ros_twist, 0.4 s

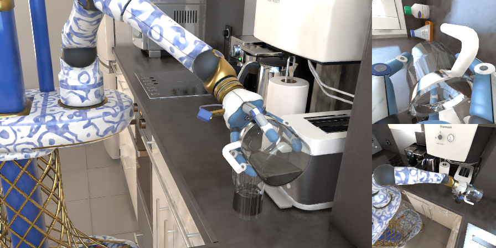R 391 -672 184, 22 -87 -44, 39 50 -77, 97, tips 0 -59 147, 48 27 146, -48 28 146. Camera 54 -1245 495, 26 89 -38, 96 -27 2

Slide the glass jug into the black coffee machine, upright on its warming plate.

twist: {linear: {x: 0.001, y: -0.008, z: -0.012}, angular: {x: 0.51, y: 0.05, z: 0.00}}
gripper: {position: 0.083}
thumb: {thumb_x: 0.000, thumb_y: 0.000, thumb_z: 0.000}
index: {index_x: 0.000, index_y: 0.000, index_z: 0.000}
middle: {middle_x: 0.000, middle_y: 0.000, middle_z: 0.000}
